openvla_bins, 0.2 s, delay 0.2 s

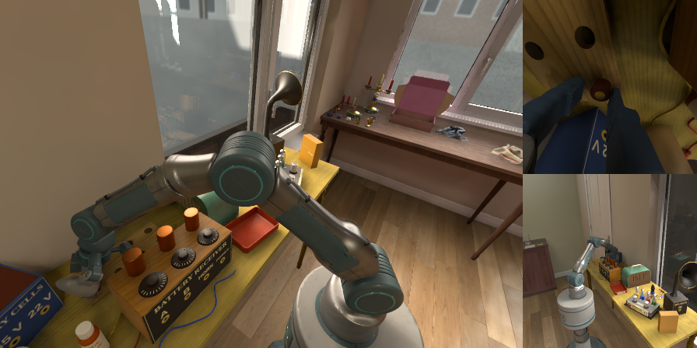R -459 314 627, -37 84 39, 46 53 -71, 39. Base. Camera 1645, 9 -82 -56

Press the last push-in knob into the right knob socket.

128 128 128 128 128 128 0 128 128 128
